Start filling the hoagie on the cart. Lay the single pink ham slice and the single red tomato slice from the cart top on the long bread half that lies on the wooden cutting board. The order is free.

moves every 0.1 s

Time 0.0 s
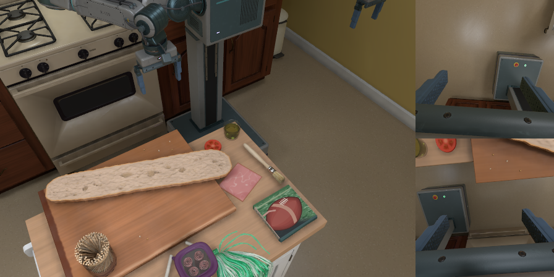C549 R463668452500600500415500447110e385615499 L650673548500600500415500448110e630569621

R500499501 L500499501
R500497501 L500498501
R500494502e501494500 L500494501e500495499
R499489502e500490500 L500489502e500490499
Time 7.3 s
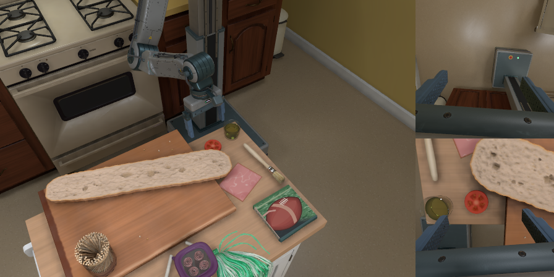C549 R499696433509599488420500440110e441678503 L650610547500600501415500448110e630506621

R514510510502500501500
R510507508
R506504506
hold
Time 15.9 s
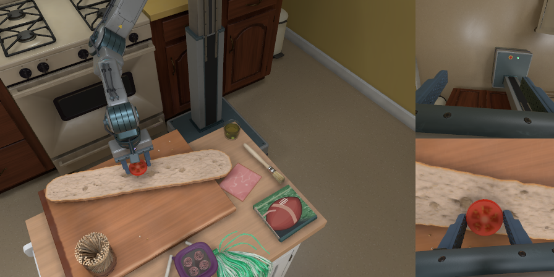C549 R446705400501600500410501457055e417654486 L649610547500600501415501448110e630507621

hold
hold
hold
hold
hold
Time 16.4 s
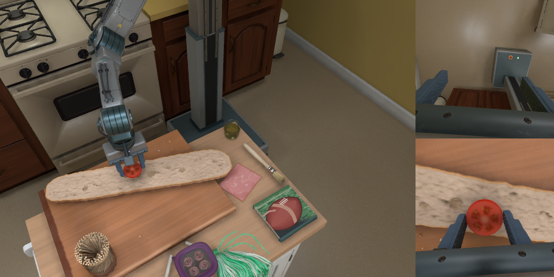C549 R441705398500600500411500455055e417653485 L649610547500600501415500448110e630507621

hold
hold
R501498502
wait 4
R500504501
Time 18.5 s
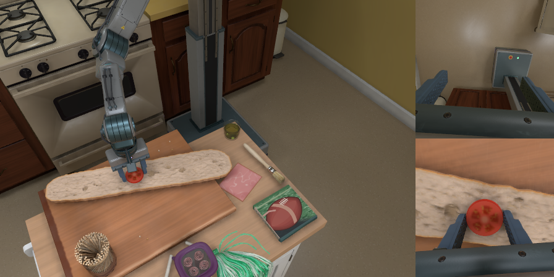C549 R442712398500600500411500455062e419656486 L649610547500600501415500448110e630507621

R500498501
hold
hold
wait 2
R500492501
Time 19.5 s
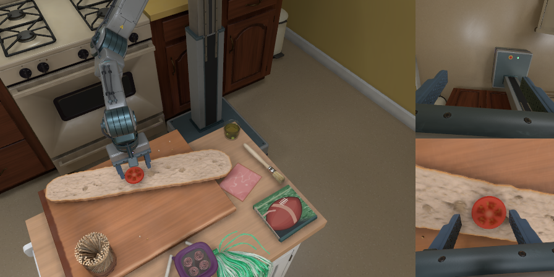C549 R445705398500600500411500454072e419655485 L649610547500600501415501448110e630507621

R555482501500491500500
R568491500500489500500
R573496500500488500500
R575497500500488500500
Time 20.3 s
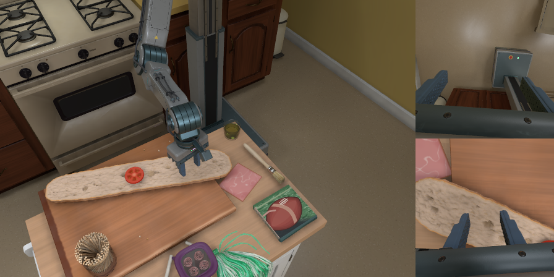C549 R485702397500600500424500435045e452665479 L650610547500600501415501448110e629506622

R574498500500488500500
R571498500500489500500
R565499500500490500500
R553499500500491500500
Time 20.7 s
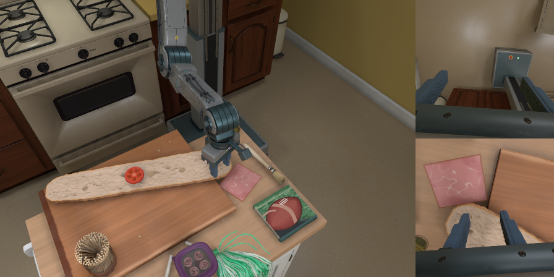C549 R510702396500600500434500425045e472665478 L650610547500600501415500448110e629507622

R541498500500493500500
R525498501
hold
hold
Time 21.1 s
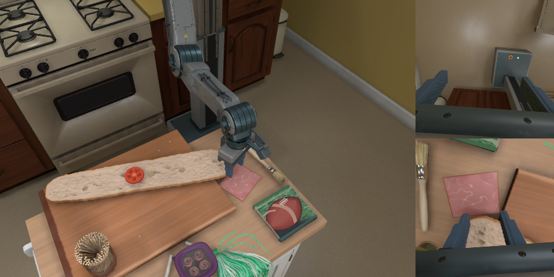C549 R519702396500600500438500422045e481663477 L650610548500600501415500448110e630507622

hold
hold
hold
hold
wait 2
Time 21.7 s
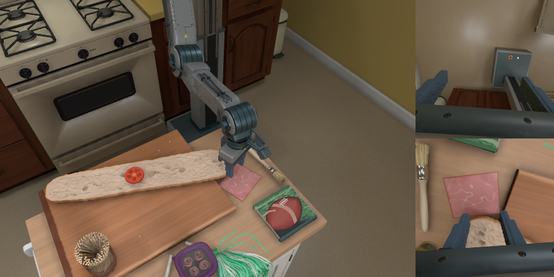C549 R519702396500600500438500422045e481663477 L650610547500600501415500448110e630507622

R498499500
hold
hold
hold
hold
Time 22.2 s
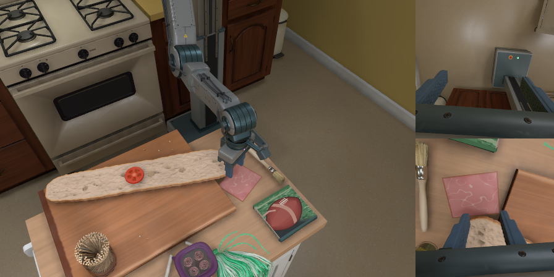C549 R518702396500600500438500422045e481663477 L650610547500600501415500448110e630507622

R502506501500499500500
R504514501500498500500
R507526501
R508535500499498500500
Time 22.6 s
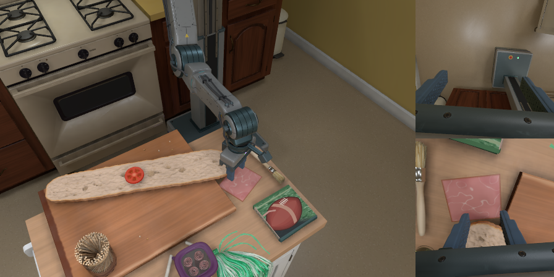C549 R520707396500600501439500421045e482664477 L650610548500600501415500448110e630507622

R506538500
R503537500
R500530501
R499524501
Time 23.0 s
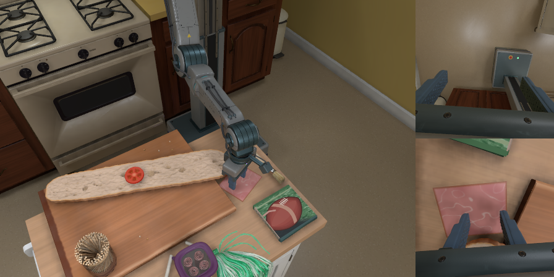C549 R521719395499600500440500420045e484664479 L650610547500600501415500448110e630507622

R499517501500500499500
R499513501
R499509501
R499506501
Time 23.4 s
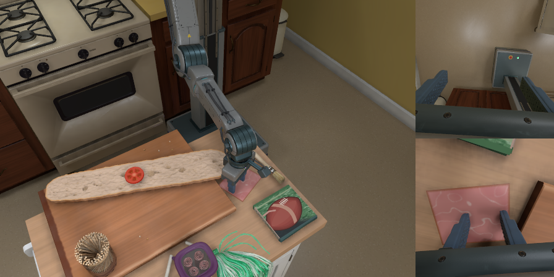C549 R521723395500600500440500420045e484664479 L650610548500600500415500448110e630507622

hold
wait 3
R499503501500500500490 L499499500
R499503501500500500490
R499503501500500500490
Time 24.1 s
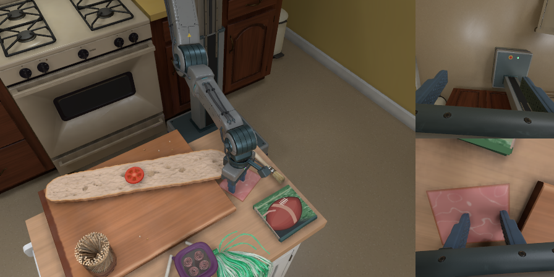C549 R521723395500600500440500420045e485664479 L650610548500600500415500448110e630507622

hold
R499503501500500500490
R499503501500500500490
R499503501500500500490
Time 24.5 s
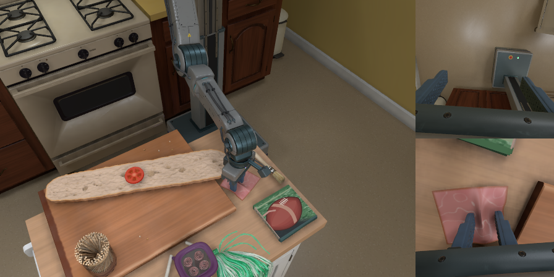C549 R521723396500600500440500420025e485664479 L650610548500600500415500448110e630507622

R499503501500500500490
hold
R499503501501500500497
hold
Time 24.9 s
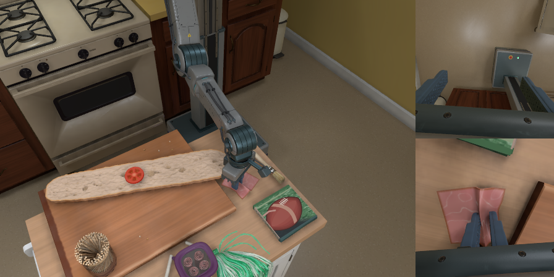C549 R521723396500600500440500420013e485664479 L650610548500600500415500448110e630507622

hold
R499502501500500500493
R499500501500500500493
R498499501
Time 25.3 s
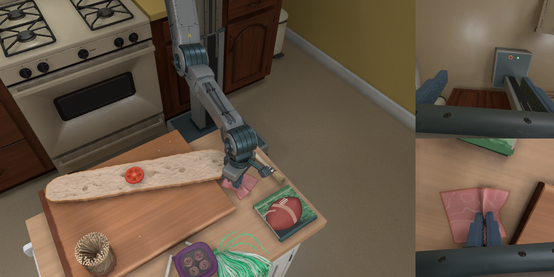C549 R521723396500600500440500420004e485664479 L650610548500600500415500448110e630507622

hold
hold
hold
hold
R501495499
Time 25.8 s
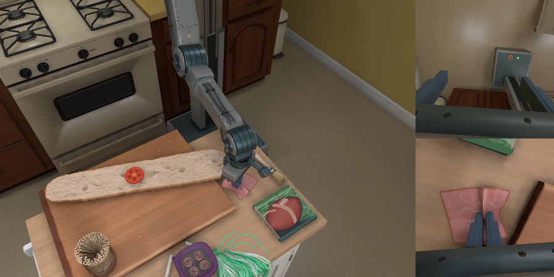C549 R521723396500600500440500420004e484664479 L650610548500600501415500448110e630507622

R503491496
R507482493
R509473491
R508461492
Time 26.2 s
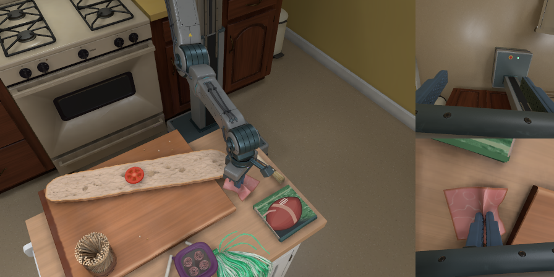C549 R522720394500600500440500420004e486662477 L650610548500600501415500448110e630507622

R506450494
R501439498500501500500
R494434501500503500500
R480442506500509500500
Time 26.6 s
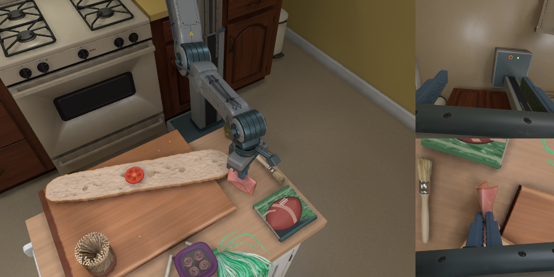C549 R524703392500600500439500421004e487660474 L650610548500600501415500448110e630507622

R465456511500515500500
R452475515500521500500
R446488516500524500500
R444496517500525500500
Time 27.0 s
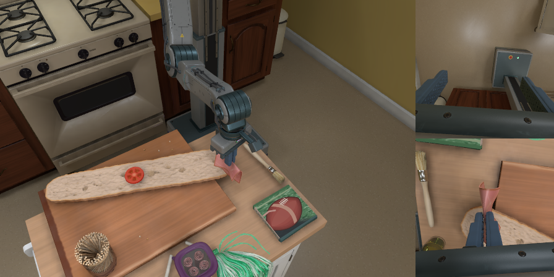C549 R512692396500600499425500434004e476663475 L650610548500600501415500448110e630507622

R444499517500525500500
R444500517500525500500
R445500517501525500500
R448499516501524500500
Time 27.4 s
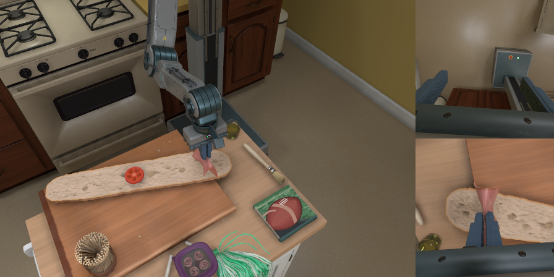C549 R495692401500600499410500456004e458666479 L650610547500600501415500448110e630507622

R452499515500522499500
R460499513500518499500
R469499510500514500500
R481499507
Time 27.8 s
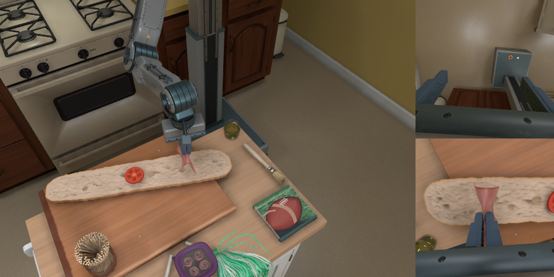C549 R482692405501600499403500476004e442665482 L649610548500600501415500448110e630507622

hold
R497499502
hold
hold
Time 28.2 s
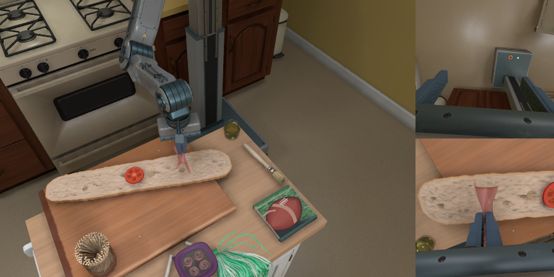C549 R479692406500600499402500480004e440664483 L650610547500600501415500448110e630507622

hold
R499500501
R499505501
R498512501
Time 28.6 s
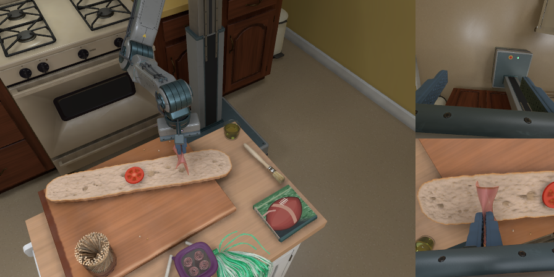C549 R479692406500600499402500480004e440665483 L650610547500600501415500448110e630507622

R494518501
R488520500
R481519498
R477517497
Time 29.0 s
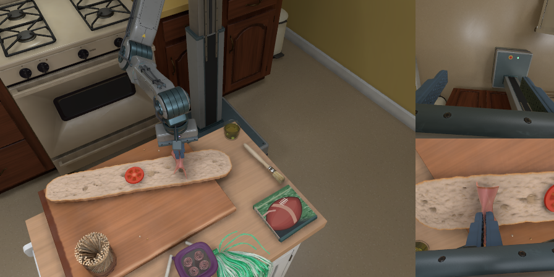C549 R477699405500600500402500480004e438665485 L650610547500600501415500448110e630507622

R475515496
R476515496
R482516497
R489517498
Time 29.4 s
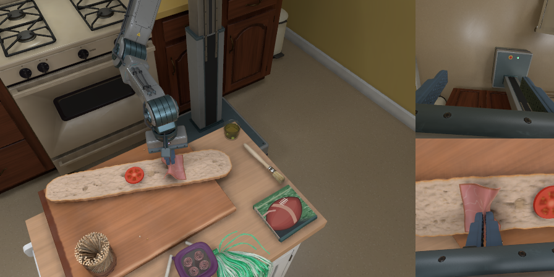C549 R469704404500600500402500480004e433664486 L649610548500600501415500448110e630507622

R496517500
R501516502
R503515502
R503513503
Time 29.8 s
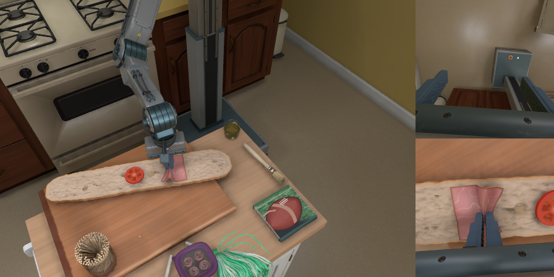C549 R469710404500600500402500480004e434665487 L650610547500600501415500448110e630507622

R503510502
R503508502
R502506502501500500500
hold
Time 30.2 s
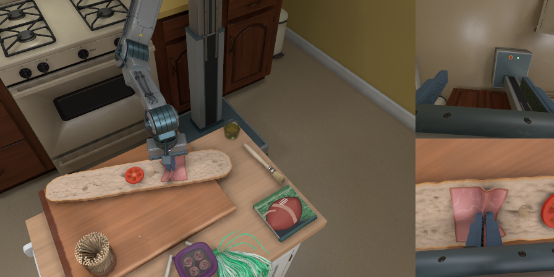C549 R470712404500600499402500480004e435666488 L650610548500600500415500448110e630507622

hold
hold
hold
hold
R500502501500501500540
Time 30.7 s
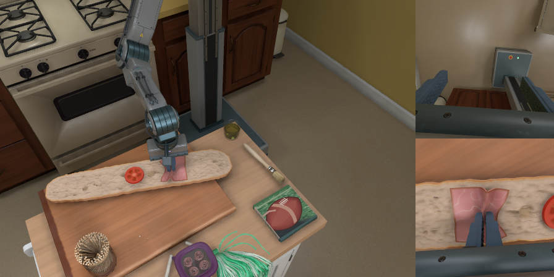C549 R470712404500600500402500480004e436666487 L650610548500600501415500448110e630507621

R500502501500501500540
R500502501500500500540
R500502501500500500540
R499500501500500500540
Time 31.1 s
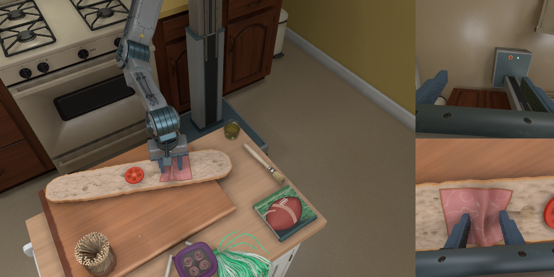C549 R470713404500600500402500480043e436667488 L650610547500600501415500448110e630507622

R499499501500500500524
hold
R499500501
hold
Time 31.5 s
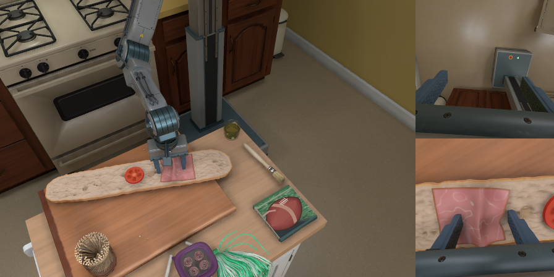C549 R470713404500600500402500480067e436667488 L650610548500600501415500448110e630507622

hold
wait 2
R500494501
R500488501
R500478502
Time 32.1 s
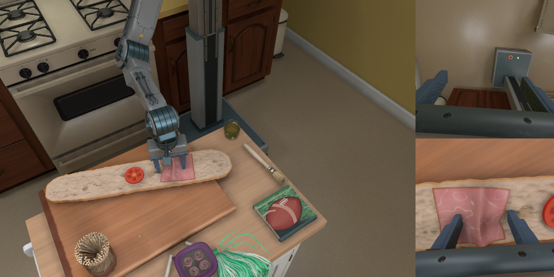C549 R470712404500600500402500480067e435666487 L650610547500600501415500448110e630507622

R500468503
R501456510499500499500
R503449518
R505448526498500498500
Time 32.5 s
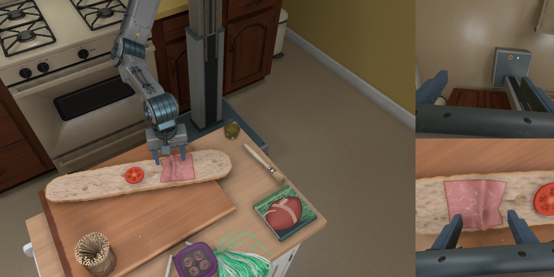C549 R470700406500600499402500480067e431664487 L650610547500600501415500448110e630507622

R506453530
R505461528
R504471523499500499500
R503481515
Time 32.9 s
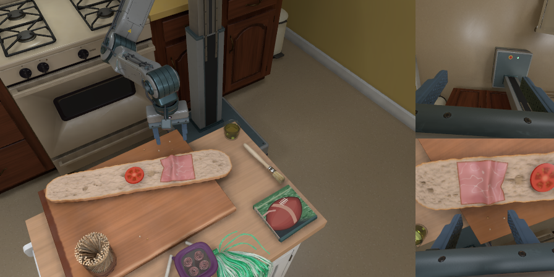C549 R472688414502600497402501480067e424661488 L649610548500600501415500448110e630507622

hold
hold
hold
R500499502
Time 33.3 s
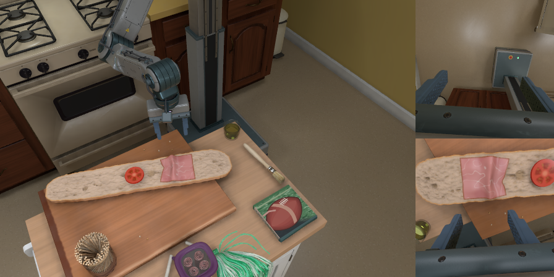C549 R472685416502600497402501480067e423660488 L650610547500600501415500448110e630507621

hold
hold
hold
hold
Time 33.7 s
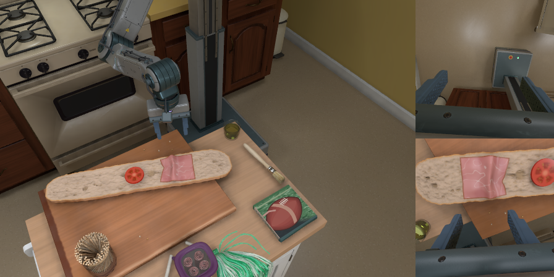C549 R472685416502600497402501480067e423660488 L650610547500600501415500448110e630507622

hold
hold
hold
hold
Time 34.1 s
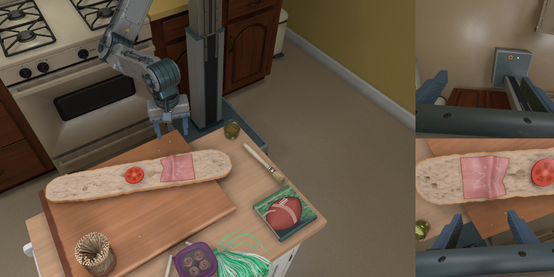C549 R472685416502600497402501480067e423660488 L650610547500600501415500448110e630507622

done
